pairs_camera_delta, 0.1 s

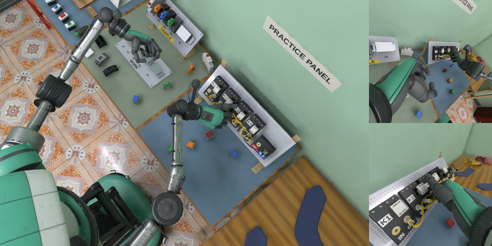R 146 -51 1053, 40 -19 90, 84 46 -27, 0, tips 65 96 80, 22 54 80, 5 55 85, -12 51 79, -29 49 69. L -132 -226 1000, 24 95 19, -90 29 -33, 12, tips 18 -28 106, 18 -66 108, 6 -44 74, -10 -40 66, -22 -39 60. Base. Camera 1125, 0 -30 -95

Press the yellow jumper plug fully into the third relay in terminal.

R: position x=+3 y=+3 z=+4 rotation rx=+0.8 ry=+0.0 rz=+0.2 thumb thumb_x=-1 thumb_y=+0 thumb_z=+0 middle middle_x=+0 middle_y=+2 middle_z=+3 ring ring_x=+0 ring_y=+0 ring_z=+0 little little_x=+0 little_y=+0 little_z=+0 | L: position x=+0 y=+1 z=+0 grip=+1 thumb thumb_x=+0 thumb_y=+0 thumb_z=+0 index index_x=+0 index_y=+0 index_z=+0 middle middle_x=+0 middle_y=+0 middle_z=-1 ring ring_x=+0 ring_y=+0 ring_z=+0 little little_x=+0 little_y=+0 little_z=+0 | base forward=+0 left=+0 turn_left=+0.0
